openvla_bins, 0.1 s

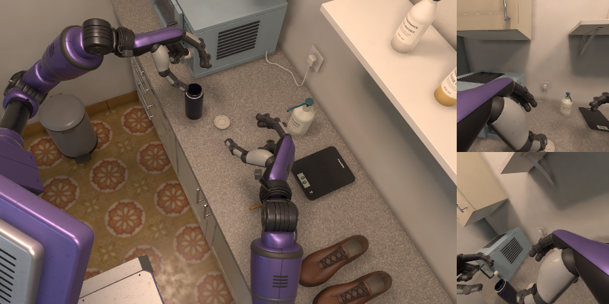R 62 -63 1255, -62 -46 64, 76 -54 35, 110, tips 26 14 218, 42 149 220, 11 150 219, -17 70 115, -37 68 104. L -120 -270 1328, 54 60 60, -60 76 -23, 87, tips 26 -25 217, 42 -139 219, 11 -139 219, -17 -71 115, -37 -69 104. Camera 1344, 8 -46 -88

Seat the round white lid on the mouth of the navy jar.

127 126 135 125 130 127 166 128 128 128 128 128 128 128 128 128 128 128 128 128 128 128 135 130 129 130 125 134 134 128 128 128 128 128 128 128 128 128 128 128 128 128 128 128
